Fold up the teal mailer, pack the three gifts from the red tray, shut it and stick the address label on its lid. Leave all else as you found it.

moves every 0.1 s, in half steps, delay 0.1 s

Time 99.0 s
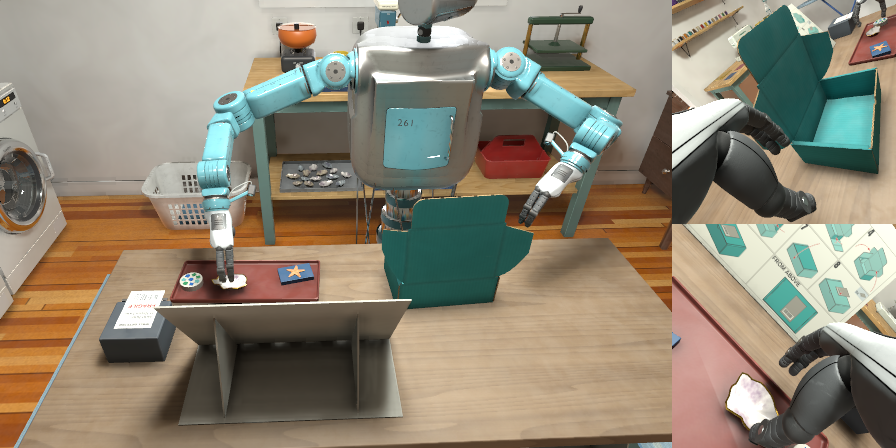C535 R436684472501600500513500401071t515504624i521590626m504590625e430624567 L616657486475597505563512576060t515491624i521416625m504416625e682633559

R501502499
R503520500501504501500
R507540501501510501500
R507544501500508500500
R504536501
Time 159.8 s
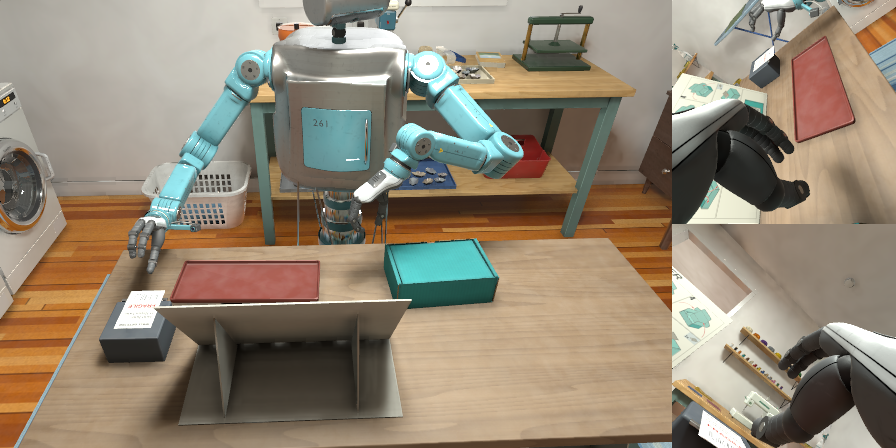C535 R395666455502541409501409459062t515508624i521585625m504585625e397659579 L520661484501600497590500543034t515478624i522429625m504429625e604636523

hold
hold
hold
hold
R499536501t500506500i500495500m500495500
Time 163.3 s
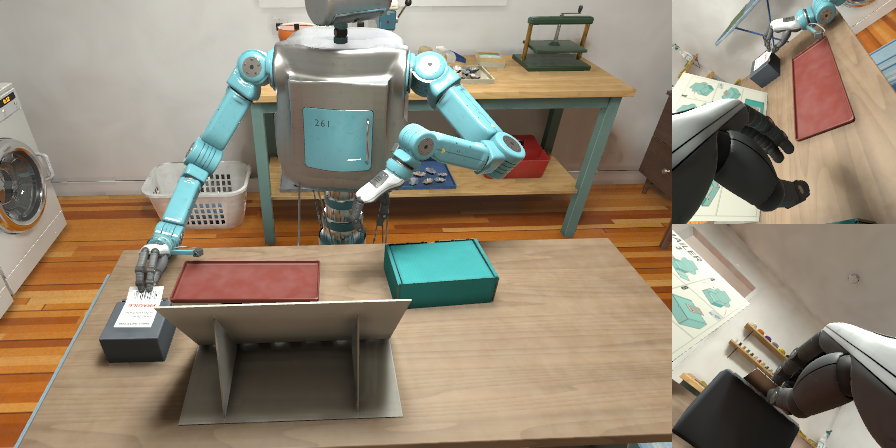C535 R395680449502541409501409459000t515542624i521554625m504556625e402660569 L521662484501600497590501543034t515478624i522429625m504429625e605636523

R532420492500496500500i499495498
R564434500501494501500i499494498
R594458509503490500500m500497499
R614482517504488501500
R624494521504486501500i500494498
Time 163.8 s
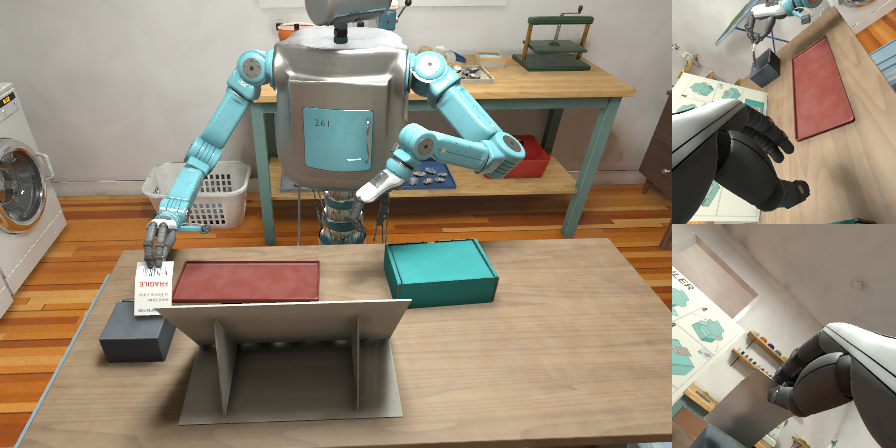C535 R407662449506542410503409458000t515542624i521554625m504555625e402661573 L521661484501600497590501543034t515478624i522429625m504429625e605636523

R626494521504486501500t501508497
R625492522504486501500
R624494521504486501500
R624494521504486498500
R625494519504486498500
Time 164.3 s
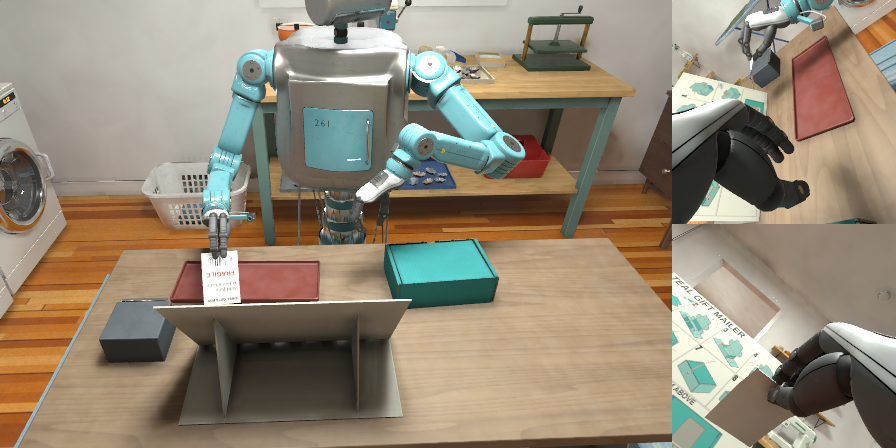C535 R441661455516547413510412454000t515542624i521553625m504555625e416670577 L521661484501600497590500543034t515478624i522429625m504429625e605636523

R626494521504484501500
R624494521504486501500
R624494521504486501500
R617494520504486501500
R573494514
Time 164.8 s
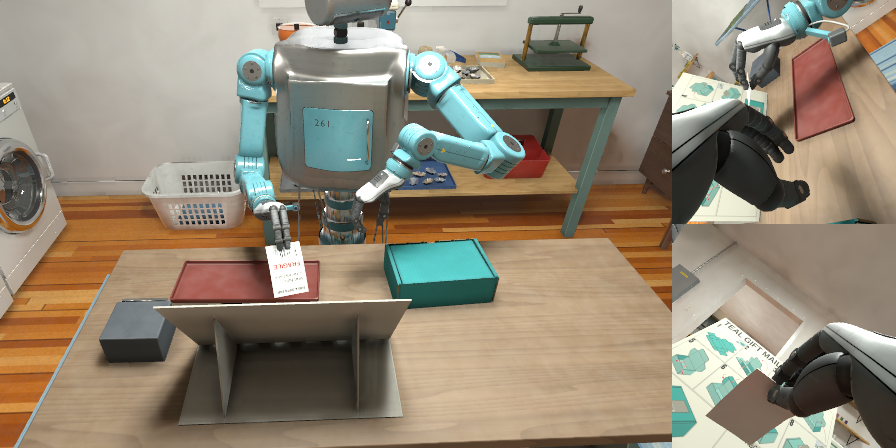C535 R475659460527550418516414452000t515542624i521553625m504555625e435675576 L521661484501600497590500543034t515478624i522429625m504429625e605636523

R526498505
R500502500501498499500
hold
hold
B500501500
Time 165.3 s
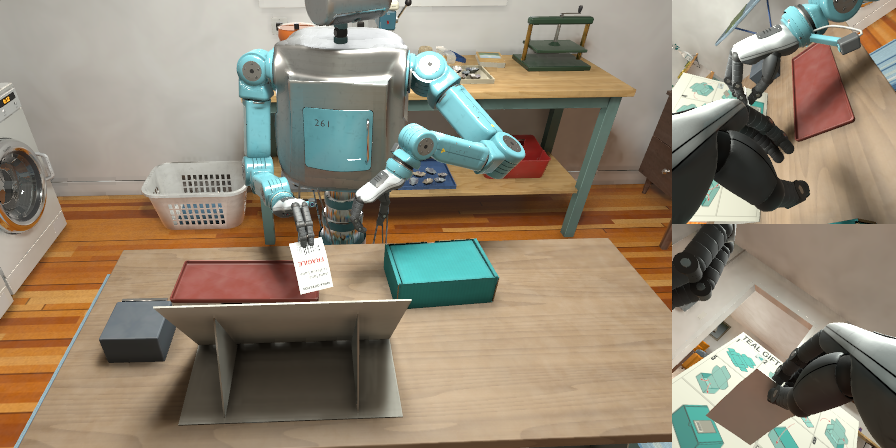C535 R484659462530551420518414452000t515542624i521553625m504555625e440675576 L521661484501600497590501543034t515478624i522429625m504429625e605636523

B498505498
B496512496
R503498500 B493521493
B490530490
B487538487
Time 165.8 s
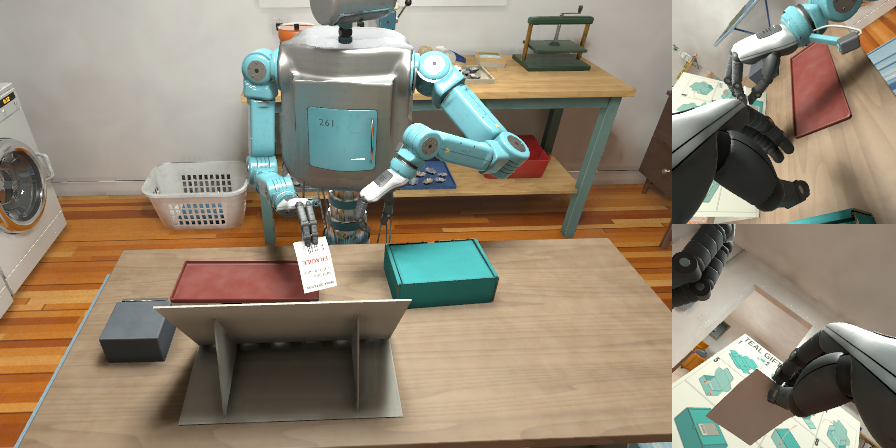C535 R488659463529551419517414452000t515542624i521553625m504555625e445675578 L525661485501600497591500542034t515478624i522429625m504429625e609636523

B485544484
R501500501 B483550482
B482555481
B481559480
B480561478
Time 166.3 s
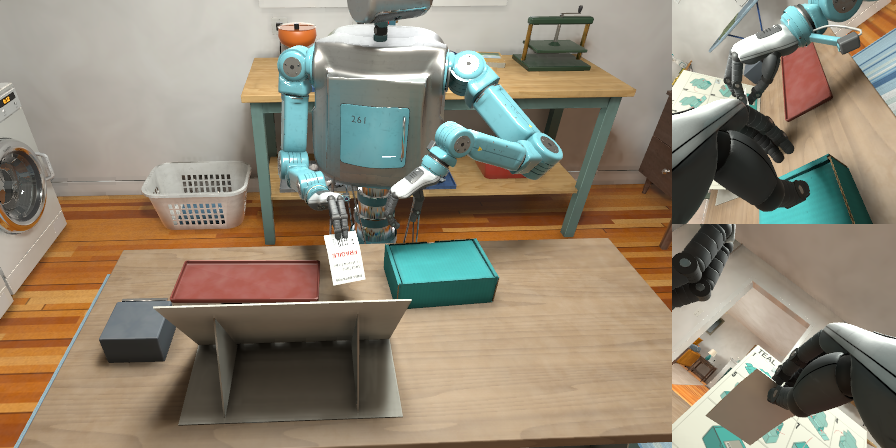C535 R506659470524551418514414451000t515542624i521553625m504555625e470675587 L544661489501600497593500536034t515478624i522429625m504429625e630636522

B479563477
B479564478
Rm501497499 B480563478
B480561479
B481558480
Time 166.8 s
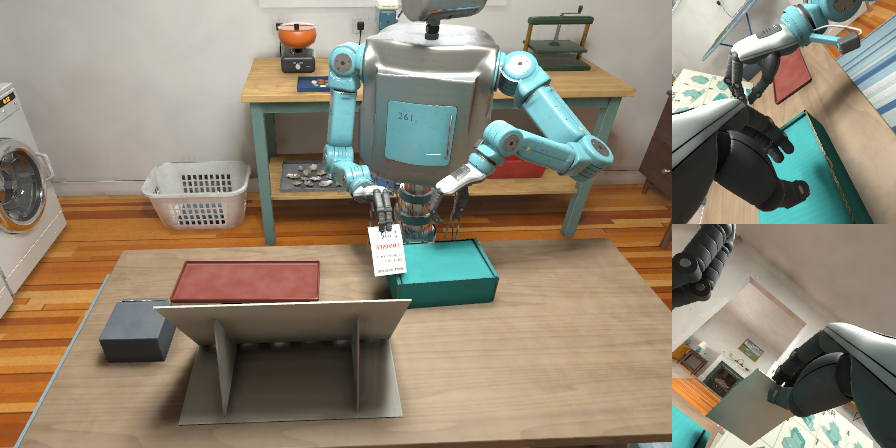C535 R531659476517551416510414450000t515542624i521553625m504555625e505675596 L571661492500600496596501528034t515478624i522429625m504429625e660636517

B483553481
B484548483
B486541485
B488534488
B491527491
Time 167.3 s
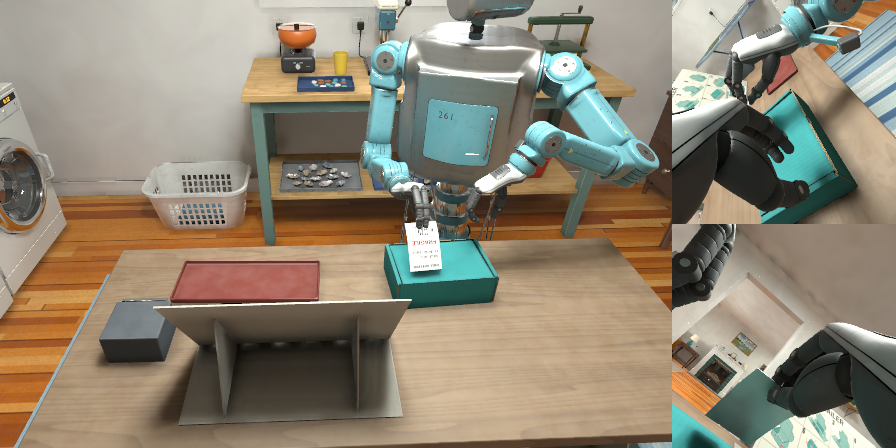C535 R552659480511551415506414449000t516542624i521553625m505554625e535675601 L593661493500600497598501521034t515478624i522429625m504429625e683636512

B494519493
B497510496
hold
hold
hold
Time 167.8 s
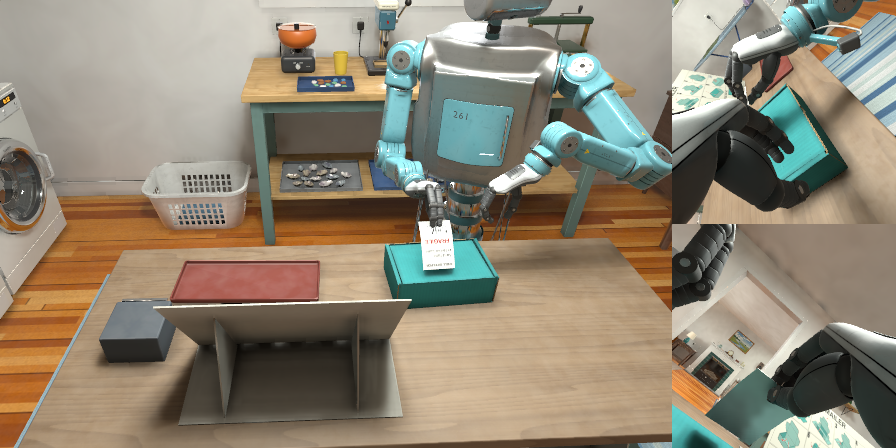C535 R559659481509551415505414449000t516542624i521553625m505554625e544675602 L600661493500600496598501519034t515478624i522429625m504429625e691636510

hold
hold
hold
R500530503 L463506473
R502558507 L424512444
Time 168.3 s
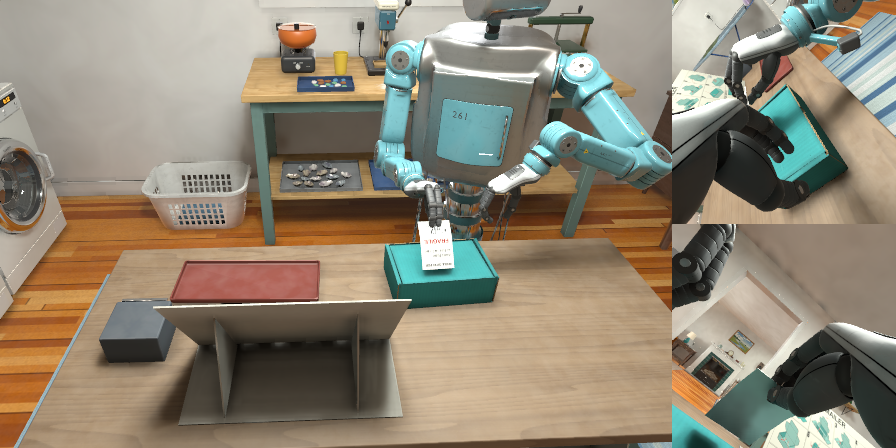C535 R558659481509551415505414449000t516542624i521553625m505554625e544675602 L600661493500600496598501519034t515478624i522429625m504429625e690636510

R499562513 L406514433
R499550516 L406514436
R500540514 L408514434
R499536513 L408514434
R497532511 L406514433499498501500
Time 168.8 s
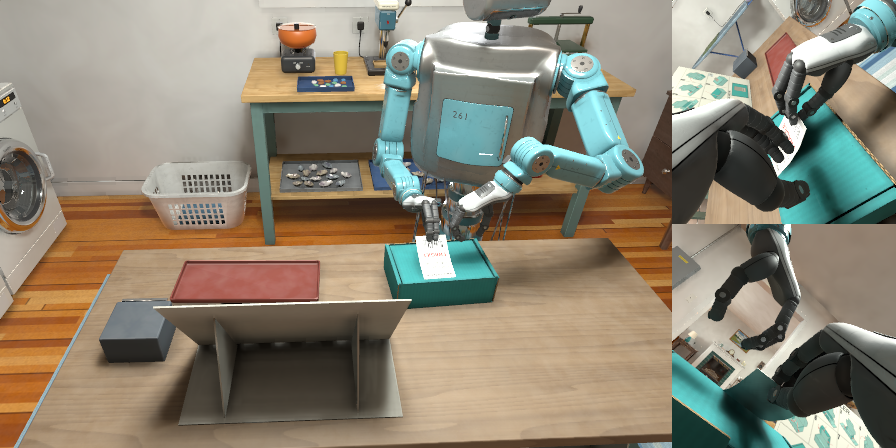C535 R559672484509551415505414449000t516542624i521553625m505554625e543676608 L577665477501600497598500518034t515478624i522429625m504429625e666636504

R499528513 L414516437
R500518508 L445526462
L481538488
L499544499
L501544501
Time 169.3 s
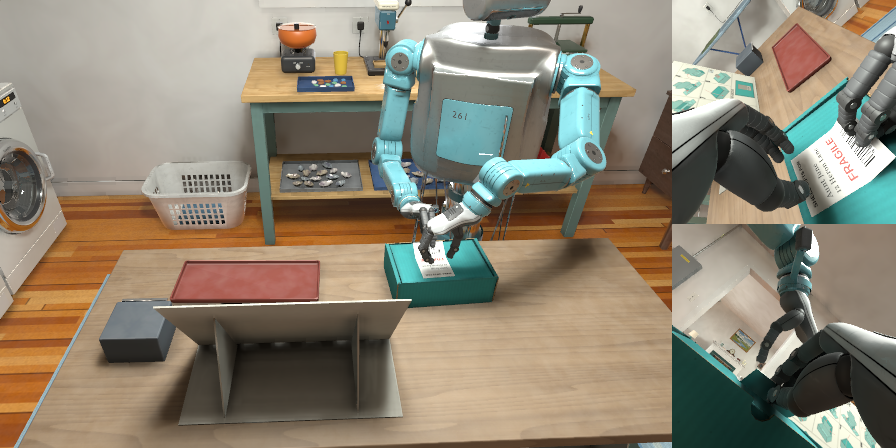C535 R558678486509551415505414449000t516542624i521553625m505554625e543676610 L560671465501600497598500519034t515478624i522429625m504429625e645632505

L500544503
L500540503
Rt500507498m500496498 L500526503
L501520501t500499500i499500500
Lt501497500i499501500
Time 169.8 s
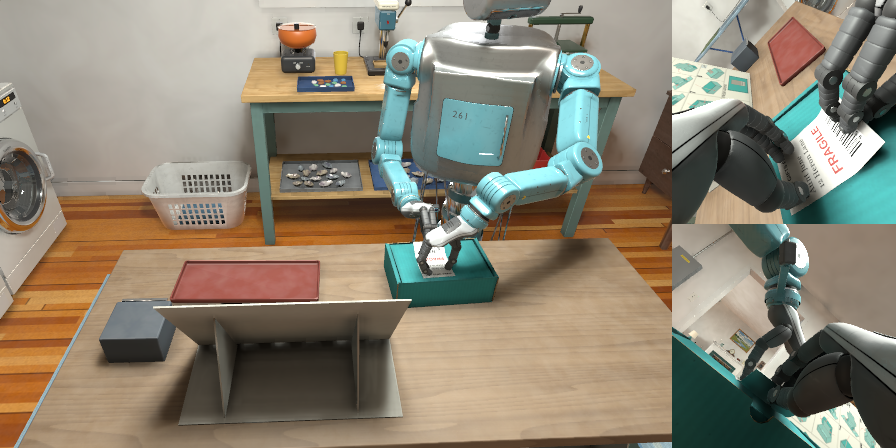C535 R558678486509551415505414449000t515542624i521553625m505554625e543676610 L560679466500600496598501519035t514479624i522429625m504429625e645635507

Lt501493500i499503500m500502500
Lt501492499i500504500
hold
R497502497
Lt501496500i500501500
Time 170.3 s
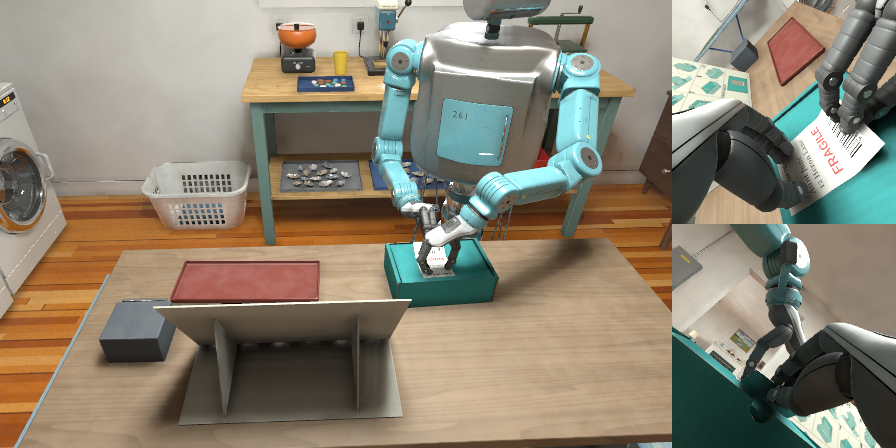C535 R558678486509551415505414449000t515542624i521553625m505554625e543676610 L560679466500600496598501519031t514477624i521430625m504431625e645635507

R497500497 Lt501499500m500499500
Rt501509497i499494498 Lt501500500i500499500
hold
Lt501501501m500499500
Rt500504498i500497499m500498499 Li500498500
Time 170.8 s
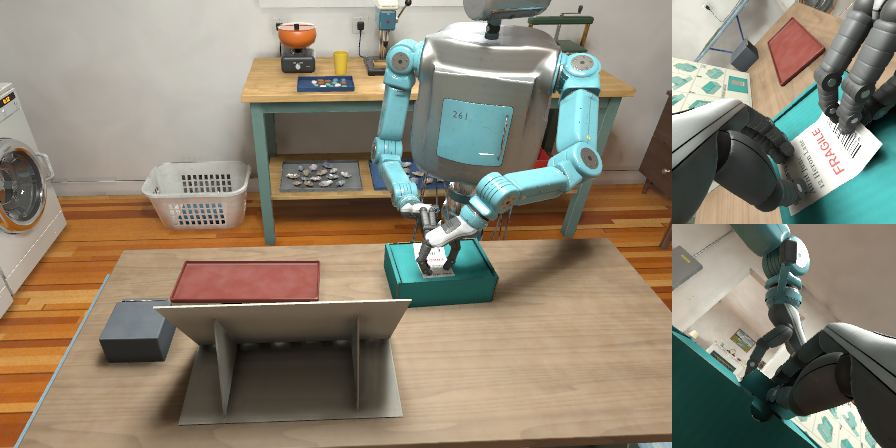C535 R558678486509551415505414449000t516542624i520553625m505554625e543676610 L560679466500600496598501519030t515475623i521431625m504430625e645635507

Rt500499500i501500500m500499500 Lt501502501
Ri500501500m500501500
Rt500499500i500502500m500502500
Rt500498500i500503500m500503500
Rt499497500i500504500m500504500
Rt499492500i500506500m500506500
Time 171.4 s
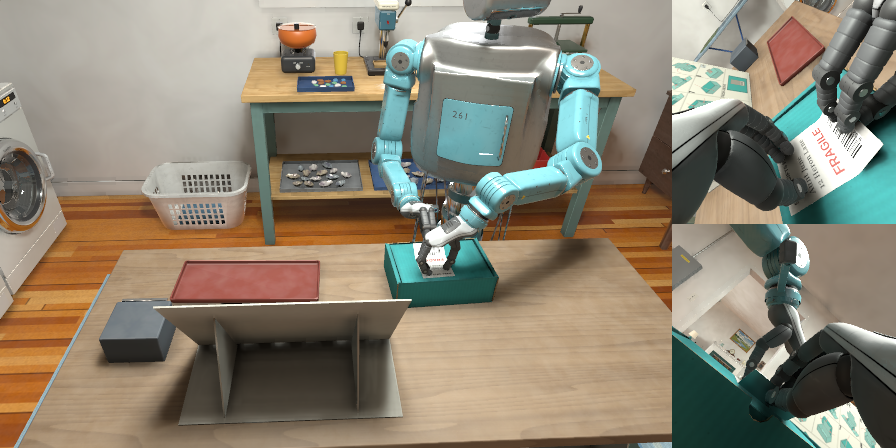C535 R558678486509551415505414449001t516539624i521555625m505555625e542676610 L560679465500600496598501519030t515475624i521430625m504429625e644635507

Rt499492499
Rt498493499
Rt498495500
R499502507
R498502520
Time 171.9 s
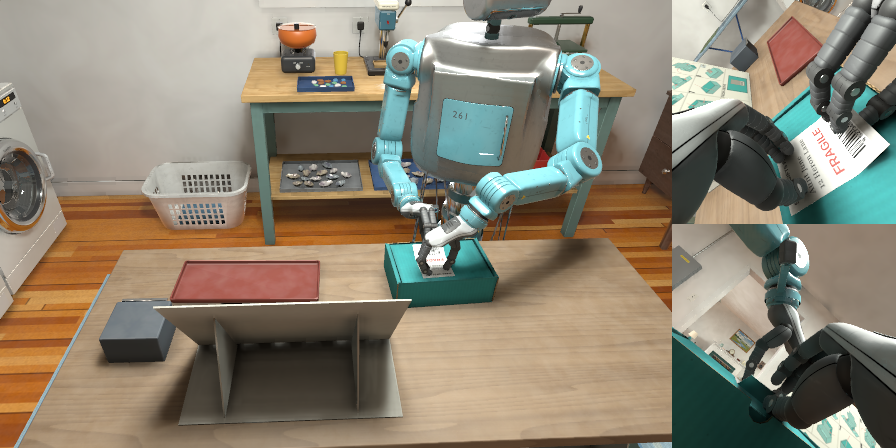C535 R558678486509551415505414449014t516532623i521561625m505561625e542676610 L560679465500600496598501519030t515475624i521430625m504429625e644635507

R495502531
R495500537
R494498550 Lt495501500
R492492570 Li500501500
R491502574500502500500
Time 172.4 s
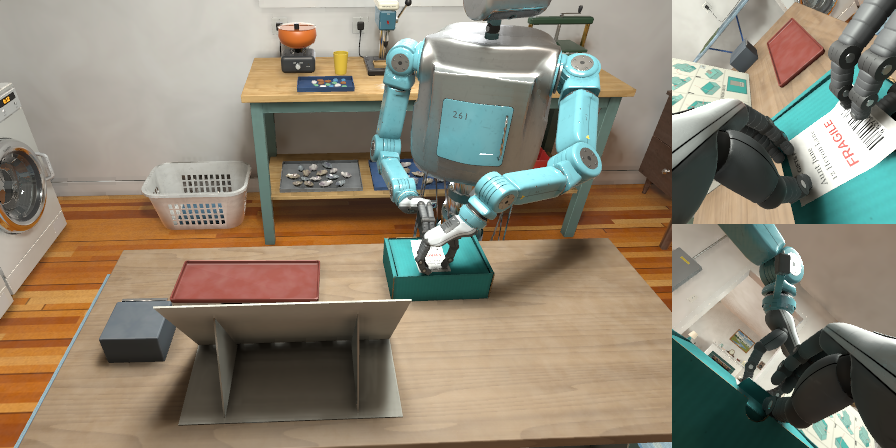C535 R558677493509551415505414449015t515531624i521561625m505561625e542676617 L559679466500600497598501519030t521474624i521430625m504429625e644635507

R493524557t498500500 Lt494505501i500499500
R496552524501502501500t499501500 Lt494506502i500498501
R501578490 Lt493508502
R501580479t499487504 L504518504t492509502
R500568483t499476507i500499500 L502520521t495510502
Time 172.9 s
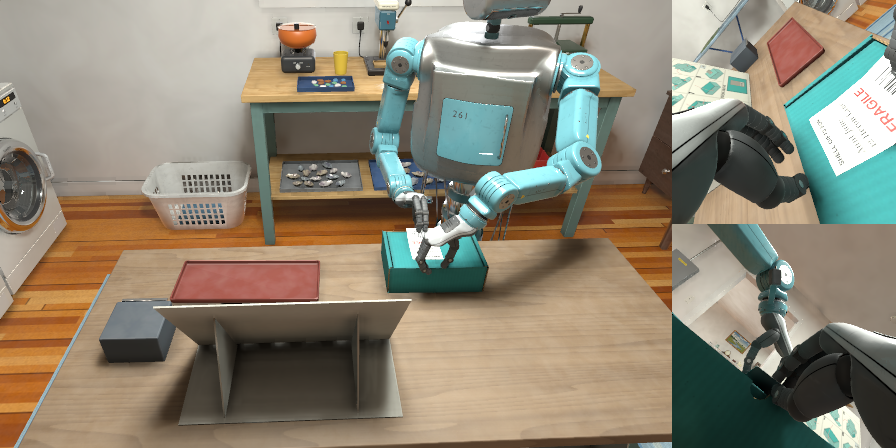C535 R556681504507549413504413452000t515550618i521562625m504562625e542675627 L560679466500600497598501519029t516472623i521428626m504429625e644635507

R498504493500500500500t499468509i500495499 L498506493t497511502i501501500
R498502493t499461510i500493499m500493499 Lt500512502i502502500
Rt500461509i500494499 Lt500511501i502501499
Rt499464506i500499500m500499500 Lt502500500
Rt499464505i500501500 Lt503497500
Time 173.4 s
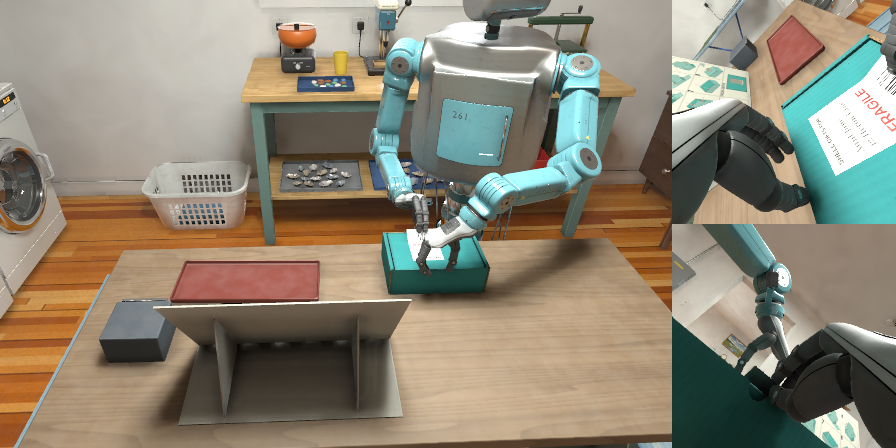C535 R556680503508546412504411454002t516543621i521560625m504560625e542676627 L560680466500600496598500519039t511483625i521428626m504429625e645636507

R500528494506500500500t500464504 Lt504496499i500501500
R501528496t500461503i500504500m500504500 L497496500t504495499
R500520497t500458501i500506500m500506500 L497484497t504496499
R500514497t500457501i500505500 L493472502501502501500t503496499
R501512499508504500500t500460500 L484470523504510501500t501499500
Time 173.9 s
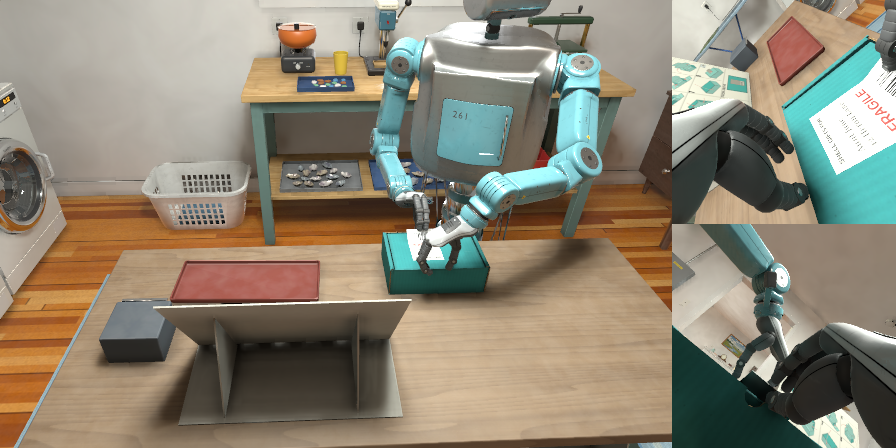C535 R556678503508546412504411454013t516535623i521564625m504564625e542675627 L560679466500600497598501519035t514478624i521429625m504429625e645635506

R501514499511508500500t501464500 L477480544507514498500
R501516501513508501500 L483494553506510500500
R502518507511506500500 L494510547
R501520520508504500500 L499524527
R499522535t501476499 L499528510
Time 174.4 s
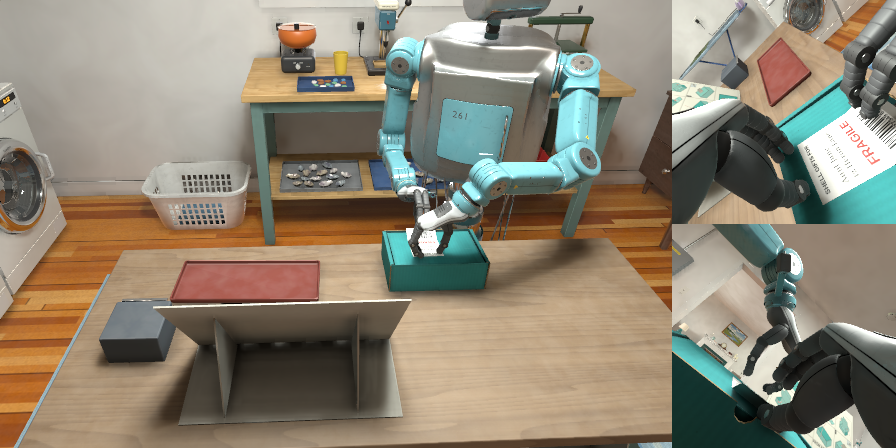C535 R556675503503552415502414448030t516521625i521566625m504567625e548676628 L556675476499600500599501512034t516477624i521429625m504429625e645636507

R499522559t500477500 L500532503m500499501
R498522569t499479500 L501532499
R498522548t497479500 L500522500t498501500m500498501
Rt497479500 L501516499
Lt495502501
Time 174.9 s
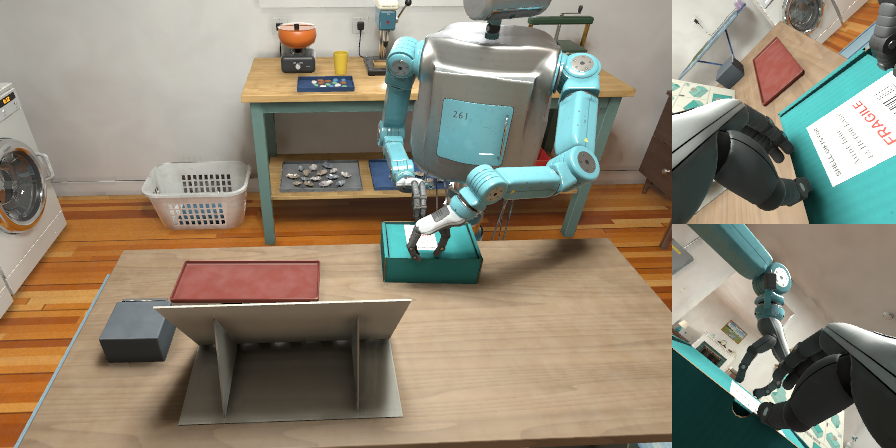C535 R556676515502552415501415448028t517524625i521566625m504567625e549673640 L556679478499600500599501512033t519476624i521429625m504429625e645639508

Rt497479500 Lt495502501
Rt496479500 Lt494503501
R500512497t496479501
R500504492 Lt493503501
R498494490t496480501
R497486492t496484500 Lt493504500
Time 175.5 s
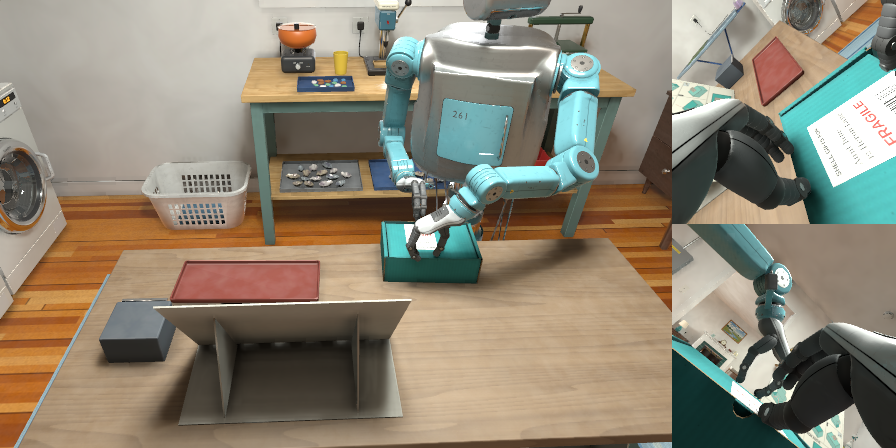C535 R556675515502552415501415448030t516522625i521566625m504567625e549673639 L556679478499600500599501512033t518476624i521429625m504428626e644638508

R498486496t496488500 Lt492504500
R499492499t496494500
Rt497500500 Lt492504500
Rt499505500 Lt492504500
Rt500507500
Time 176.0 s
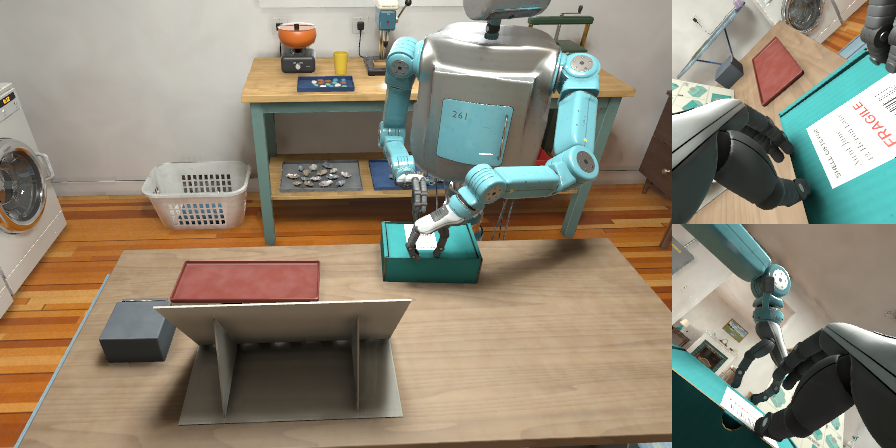C535 R556672514502553415501415447040t512511626i521566625m504567625e549674638 L556679478499600500599501512033t516477624i521429625m504428626e644638508

Rt501509499 Lt492505500
Rt502510499
Rt502509499 Lt493505500
hold
Lt495506500
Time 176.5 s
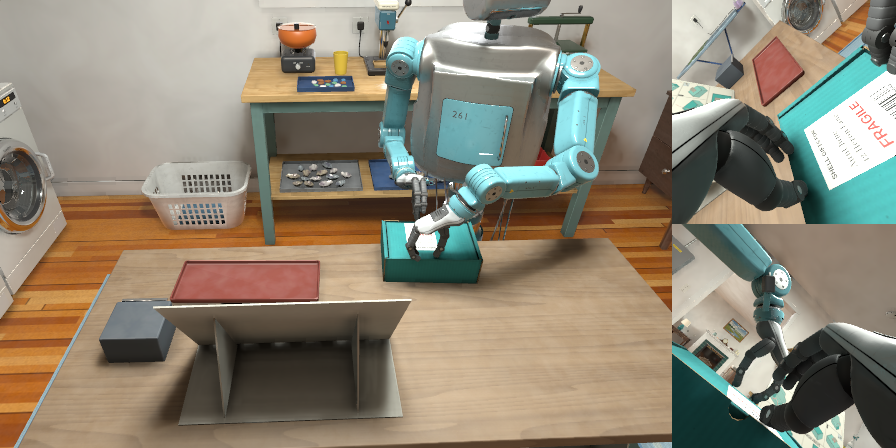C535 R556673514502554416501416446028t514524625i521566625m504567625e549674638 L556679478499600500599501512033t513477624i521429625m504428626e644638508

Rt501502500
R499498499 Lt497506501
R500484497 Lt497506501
R500468497 Lt497507501
R500456497 Lt497507501
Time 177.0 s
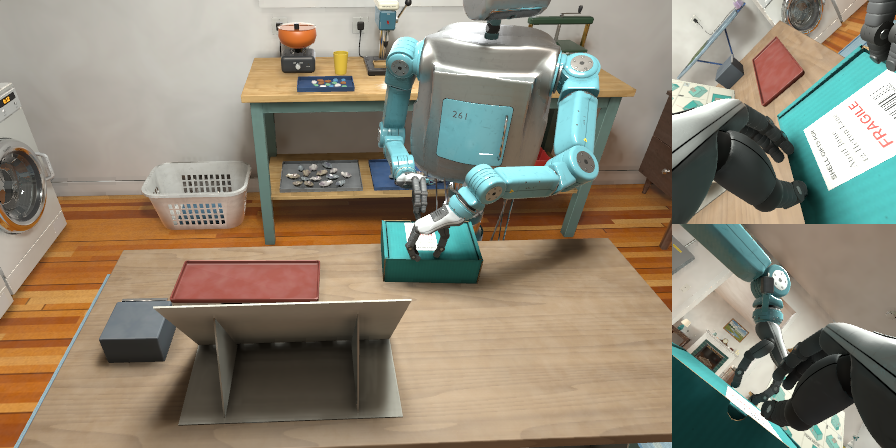C535 R556671514502554416501416446024t515527625i521566625m504567625e549674638 L556679478499600500599501512033t514477624i521429625m504428626e644638508

R500454503
R501466520
R502482541 Lt496507501
R502502559
R502516565
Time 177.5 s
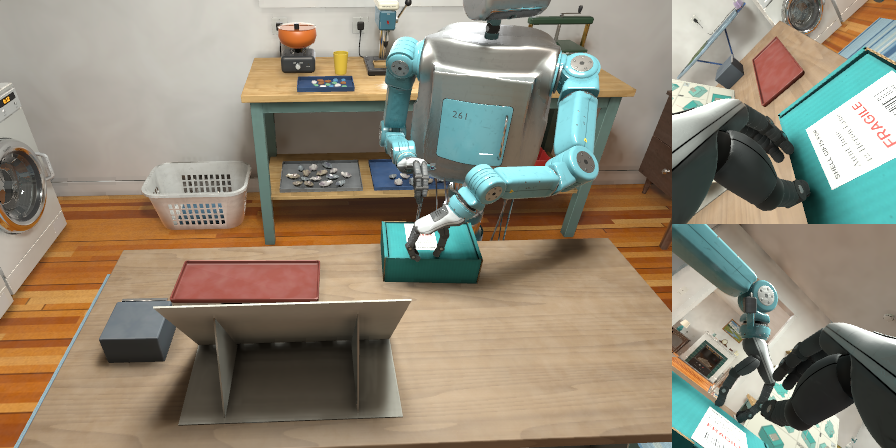C535 R556661518503554416501416446024t515527625i521567625m504567625e550673641 L555679478499600500599501512034t516477624i521429625m504428626e644638508

R501514542
Lt494506500
hold
hold
hold
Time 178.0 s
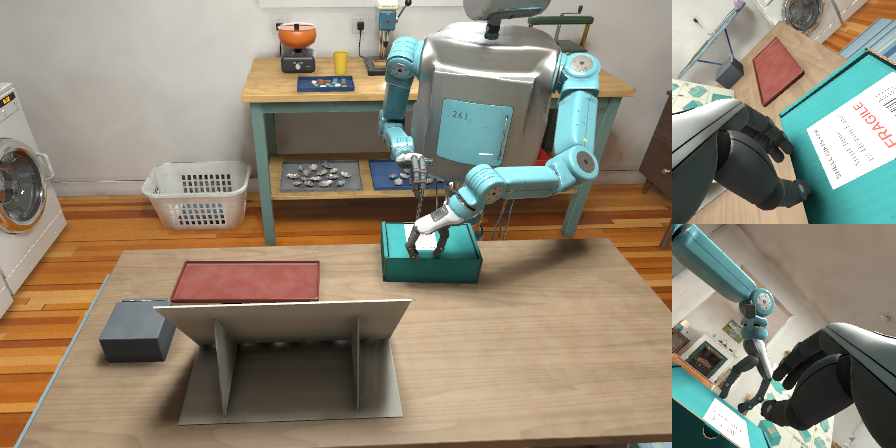C535 R556663527502554416501416447024t515527625i521566625m504567625e550668652 L555679478499600500599501512034t516478624i521429625m504428626e644638508

R506538497 L506500494t493507500
R510576496 L506484497499502499500
R510590496 L495474509499508501500t497503500
R508586497 L486474523499514501500t503496500
R508578491 L489488526500510500500t505494500
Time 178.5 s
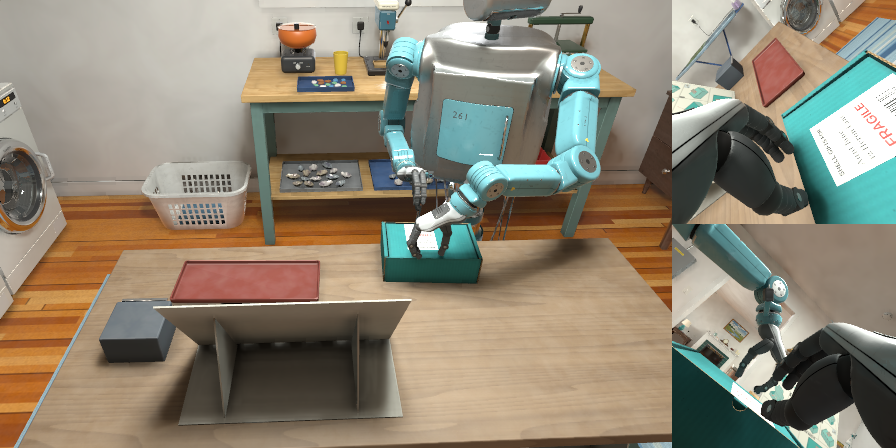C535 R558676527502554416501416446024t515527625i521567625m504567625e550668652 L556676478500600500600500510040t510484624i521429625m504428626e645637508

R507566484 L496500518
R504542476 L500504511
R501520470 L500504503
R499508469 L501512501
R499506472 L500524503
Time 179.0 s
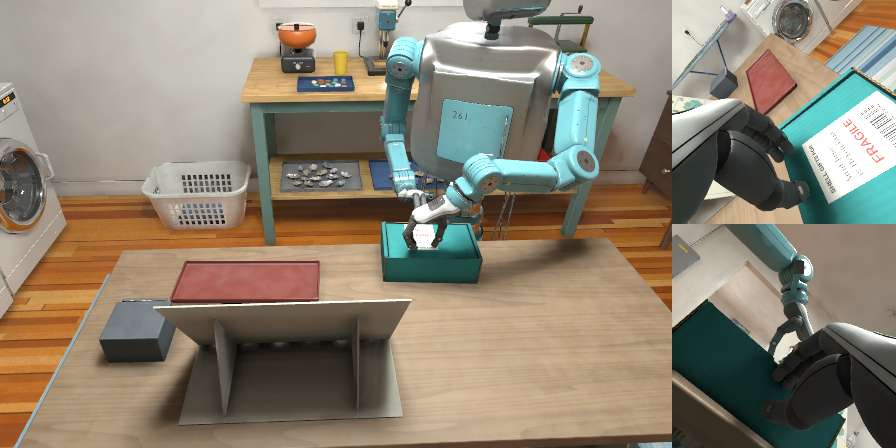C535 R559690522502553415501415447024t515527625i521567625m504567625e551671645 L554675483500600500600500505035t515478624i521429625m504428626e644638508

R501504482 L500530503
L499528507
L501518523
L504516537
L503516549t503500500m500501499
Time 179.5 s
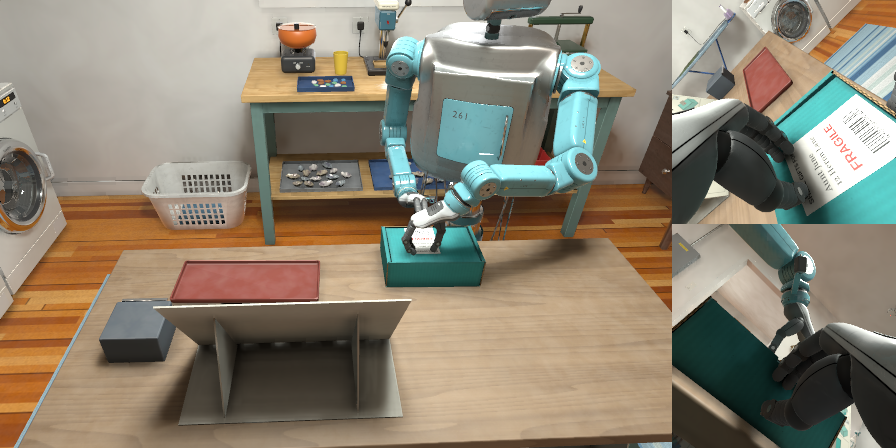C535 R559691518502553416501415447024t515527625i521566625m504566625e551673641 L554679484499600499600501506035t513478624i521429625m504428626e645640509

Rm499502501 L502516559
L500516564t503501500m504503499e512516508
Ri500504501m499506503 L500516566t502497500i500502500m506507499
Rm499508504 L500516572t501491499i500505499m508512498
Ri500505502m499511505 L503516572t501484497i500510498m510523497
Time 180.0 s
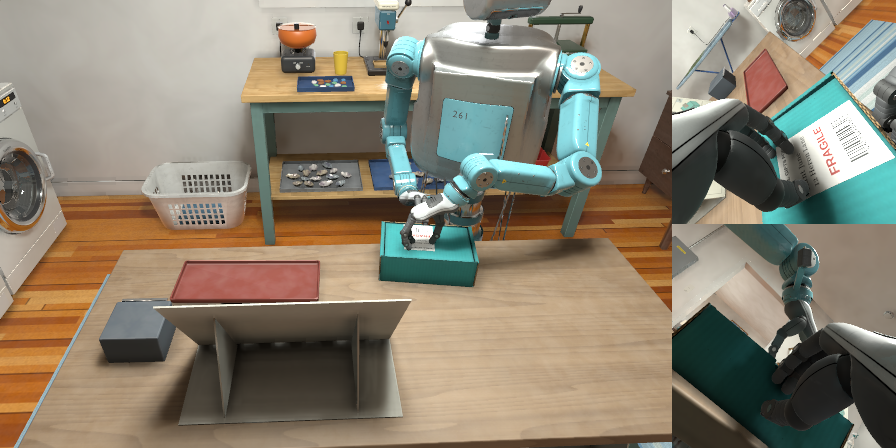C535 R560690520502552414502414448019t515527625i521564625m505559622e551672643 L555679493498600496600502509042t515477624i521429625m495410627e649643511

Rm498513506 L506514569t502477493i499514496m512535496
Rm498515506 L507508568t502480492i499513496m514542496
Ri500502500m498516506 L507482556
Ri500499499m497510503 L508462518t500495498
Ri500498499m498504500 L500462500t498524507i501485504m501497502
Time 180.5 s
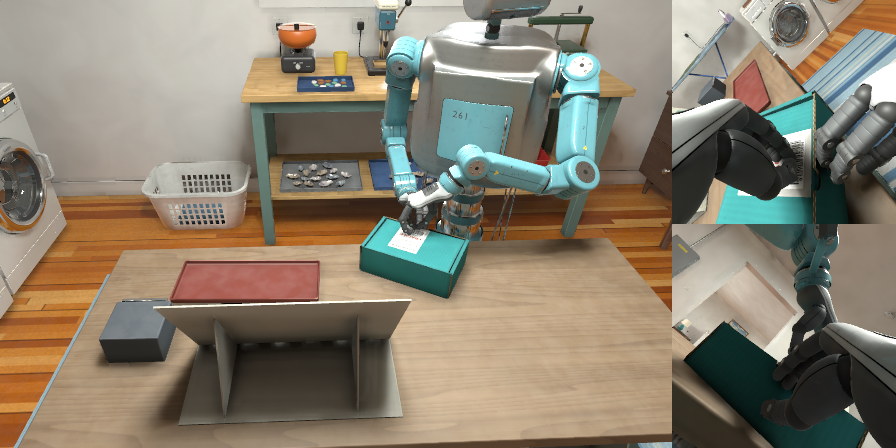C535 R559691518502553415502415447027t515528625i521568626m504570628e551673641 L555679507499600499600501507001t517453617i520443622m503432623e650647513

Rm500498499 L500484503m500492503
Rm501496498
Rm501494498
R500500500m501495498 Li500499500
hold
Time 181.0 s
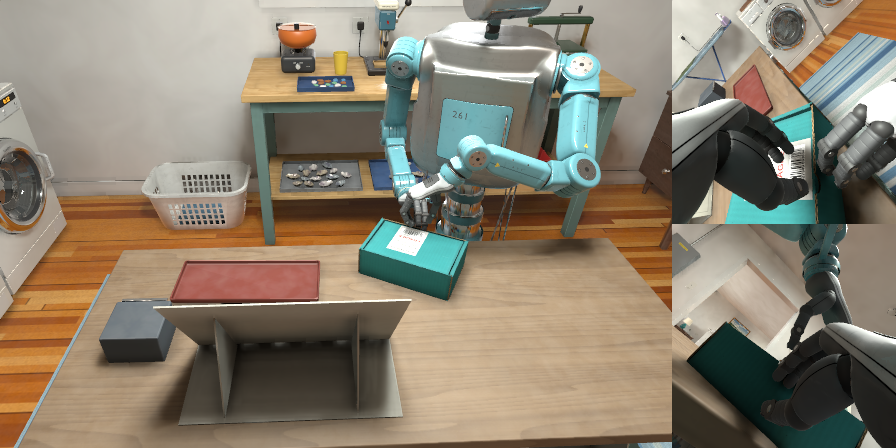C535 R559691518502554416501416446026t515527625i521567625m503570626e551673641 L555674507500600500600500505033t515476624i521429626m504429625e649644511

Lt500501500
R500500503
hold
hold
hold
R471498525 L524458498
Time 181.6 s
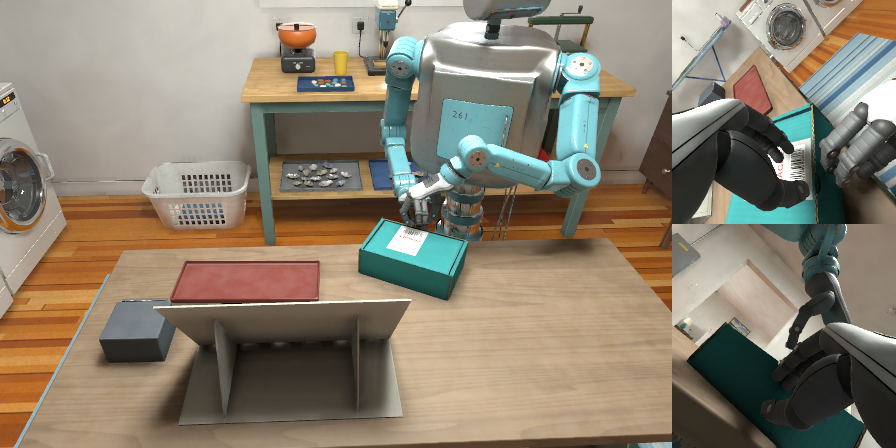C535 R559691518502554416501416446024t515527625i521567625m504567625e551672642 L555674507500600500600500505034t515478624i521429625m504428625e649644511

R442496550 L552422500
R425494550 L582430498
R423496529 L602458495
R440498496 L613474491
R462500467 L616482494
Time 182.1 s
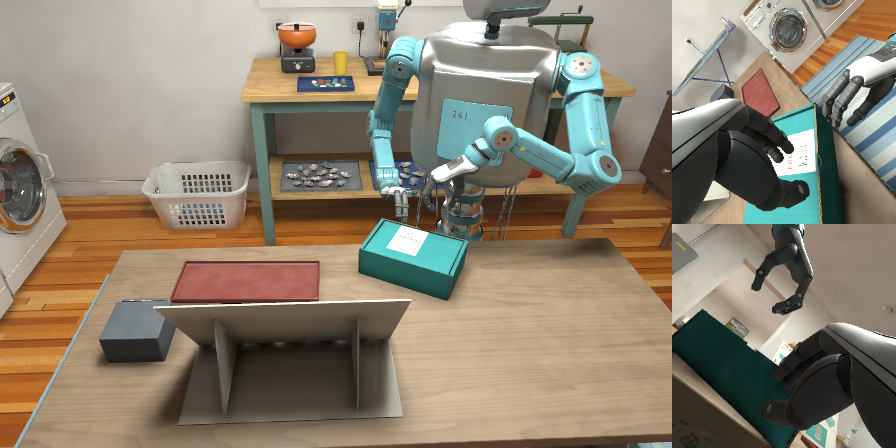C535 R545690527503554416501416446024t515527625i521567625m504567625e538668650 L571661506499600499600501505034t515478624i521428625m504428625e661641507

R475500454 L617484493
R478500451 L617484493
R479500452 L617484493
R480500451 L609484496
R480500451m500501501 L569490497
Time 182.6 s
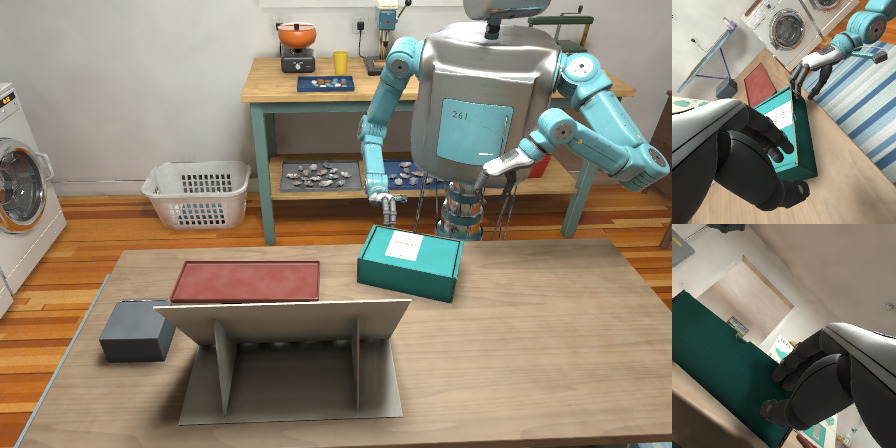C535 R536690516503554416501416446024t515527625i521567625m504566625e532670639 L602656504499600499600501505034t515478624i521428625m504428625e691638511

R480500454
R487502471
L500500500
Rm500501500
hold
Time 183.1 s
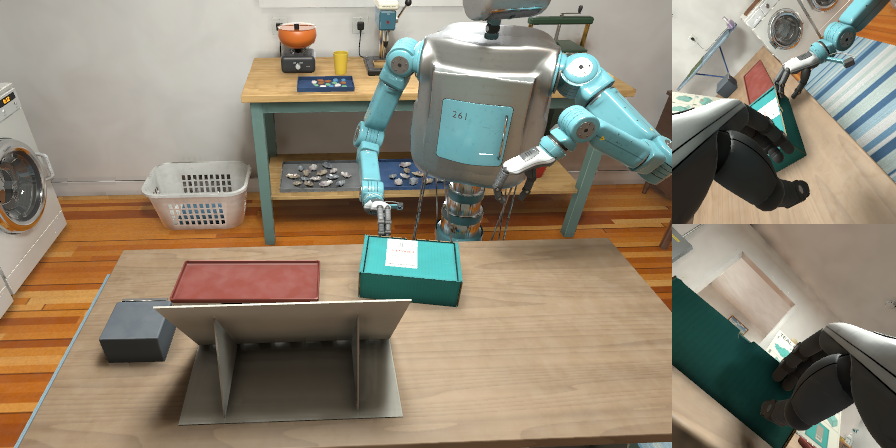C535 R533690507503554416501416446024t515527625i521567625m504566626e529672631 L610654504500600500600500505034t515478624i521428625m504428625e699635514

R497498506
R489488531
R479472557
R459448552
R439430533
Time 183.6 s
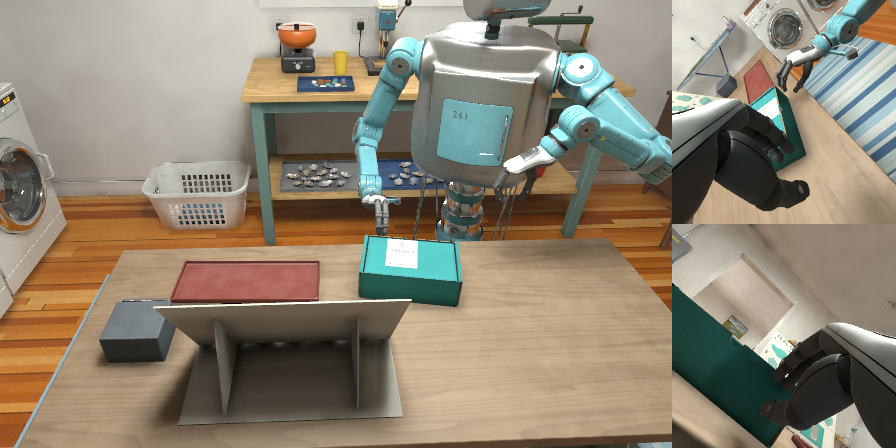C535 R531687513502554416501416446024t515527625i521567625m504567626e527669637 L610654504500600500600500505034t515478624i521428625m504428625e699635514

R430420519
R428418517
R427418516
R432422513
R459450508
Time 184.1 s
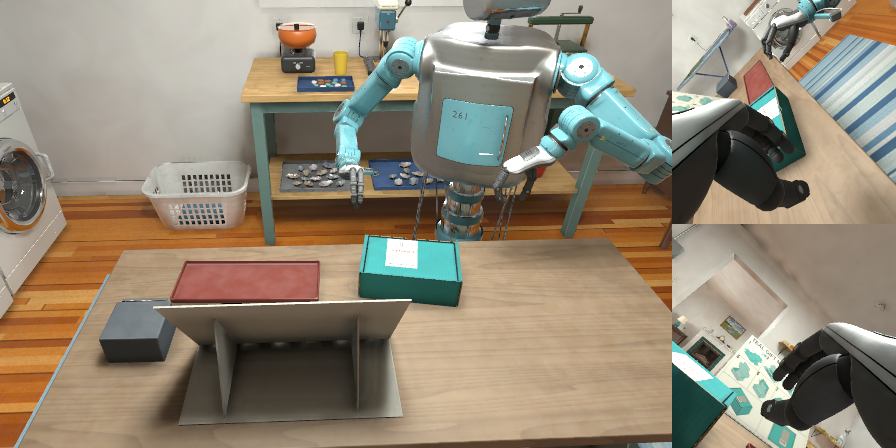C535 R513666520503554416501416446024t515527625i521567625m504567626e510657645 L610654504500600500600500505034t515478624i521428625m504428625e699635514

R486484503
hold
hold
R500500500 L500500500
hold
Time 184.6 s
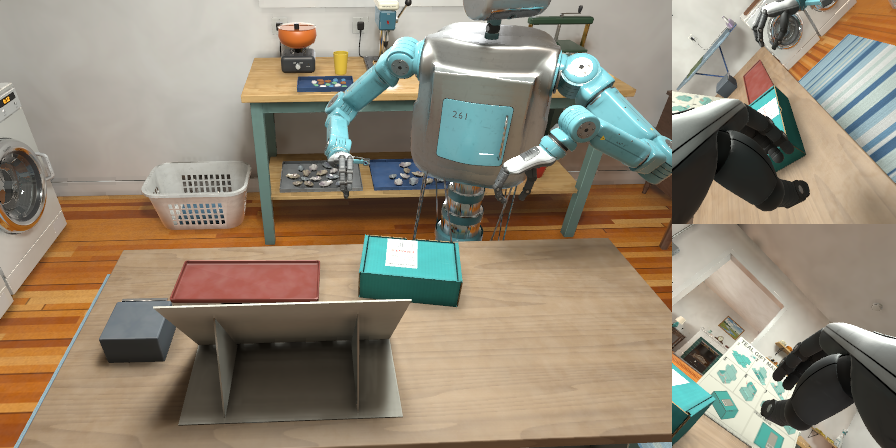C535 R507660521503554416501416446024t515527625i521567625m504567626e506653646 L610654504500600500600500505034t515478624i521428625m504428625e699635514

hold
hold
hold
hold
hold
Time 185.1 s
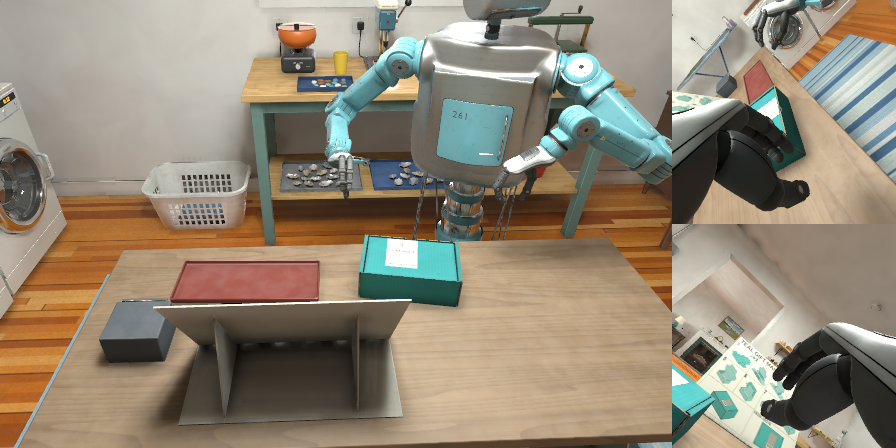C535 R507660521502554416501416446024t515527625i521567625m504567626e506653646 L610654504500600500600500505034t515478624i521428625m504428625e699635514

hold
hold
hold
hold
hold
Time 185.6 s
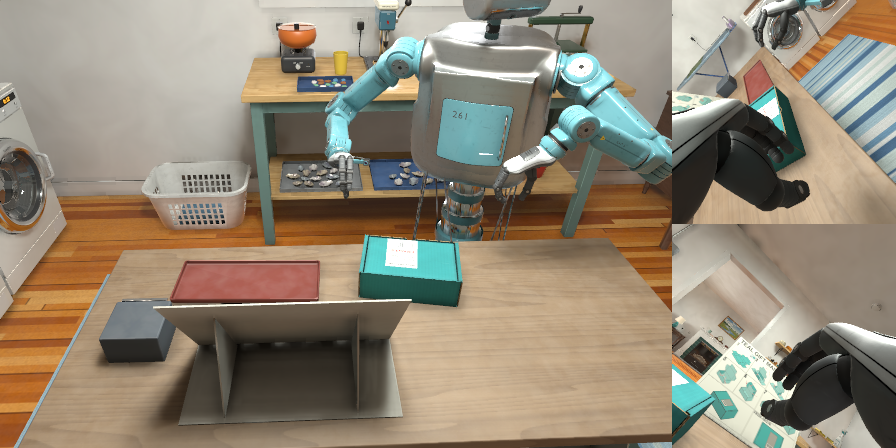C535 R507660521502554416501416446024t515527625i521567625m504567626e506653646 L610654504500600500600500505034t515478624i521428625m504428625e699635514

done
